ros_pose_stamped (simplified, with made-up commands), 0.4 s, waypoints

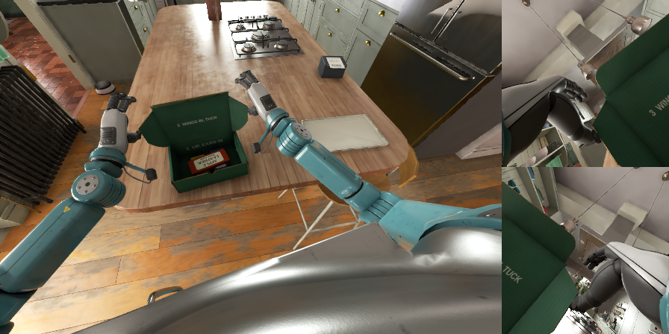R 583 -157 1144, 87 22 -44, 43 12 90, 75, tips 9 3 124, 21 92 126, 4 92 125. L 581 157 1145, 87 -20 -44, -43 11 -90, 75, tips 8 -2 124, 21 -92 125, 5 -92 125. Base. Head -18 55. Camera 101 -22 1475, 55 -18 -82, -31 -95 0
right_pose: {position: {x: 0.5835, y: -0.1569, z: 1.1445}, orientation: {x: 0.519, y: 0.671, z: 0.415, w: 0.327}}
right_gripper: {position: 0.0746}
right_thumb: {thumb_x: 0.0087, thumb_y: 0.0026, thumb_z: 0.1239}
right_index: {index_x: 0.0211, index_y: 0.0919, index_z: 0.1256}
right_middle: {middle_x: 0.0040, middle_y: 0.0923, middle_z: 0.1254}
left_pose: {position: {x: 0.5809, y: 0.1568, z: 1.1446}, orientation: {x: -0.527, y: 0.666, z: -0.412, w: 0.331}}
left_gripper: {position: 0.0751}
left_thumb: {thumb_x: 0.0080, thumb_y: -0.0021, thumb_z: 0.1236}
left_index: {index_x: 0.0212, index_y: -0.0921, index_z: 0.1253}
left_middle: {middle_x: 0.0045, middle_y: -0.0924, middle_z: 0.1255}
base: {forward: 0.0000, left: 0.0000, turn_left: 0.000}
head: {pan: -0.316, tilt: 0.959}

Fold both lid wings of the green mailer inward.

right_pose: {position: {x: 0.5677, y: -0.1139, z: 1.1408}, orientation: {x: 0.413, y: 0.742, z: 0.464, w: 0.253}}
right_gripper: {position: 0.0765}
right_thumb: {thumb_x: 0.0215, thumb_y: 0.0007, thumb_z: 0.1243}
right_index: {index_x: 0.0210, index_y: 0.0914, index_z: 0.1255}
right_middle: {middle_x: 0.0040, middle_y: 0.0925, middle_z: 0.1254}
left_pose: {position: {x: 0.5655, y: 0.1138, z: 1.1407}, orientation: {x: -0.420, y: 0.738, z: -0.462, w: 0.257}}
left_gripper: {position: 0.0761}
left_thumb: {thumb_x: 0.0209, thumb_y: -0.0010, thumb_z: 0.1247}
left_index: {index_x: 0.0212, index_y: -0.0927, index_z: 0.1252}
left_middle: {middle_x: 0.0046, middle_y: -0.0925, middle_z: 0.1255}
base: {forward: 0.0001, left: -0.0002, turn_left: 0.000}
